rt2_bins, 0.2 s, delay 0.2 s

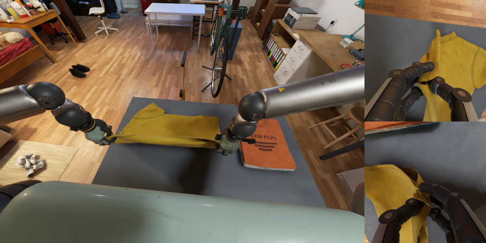R 387 -163 176, 13 0 -99, -99 -1 -13, 4, tips 0 -8 143, 23 0 146, 0 14 146, -23 -1 144. L 374 385 191, 14 0 -99, 99 -1 14, 0, tips 0 8 144, 23 5 142, 0 -10 149, -23 4 143. Base. Head 5 55. Camera 126 8 736, 57 5 -82, 9 -100 0

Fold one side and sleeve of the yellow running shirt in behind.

0 134 128 125 128 131 128 255 128 128 128 128 128 128 128 128 128 128 128 128 136 128 126 128 131 128 255 128 128 128 128 128 128 128 128 128 128 128 128 128 128 128 128 128
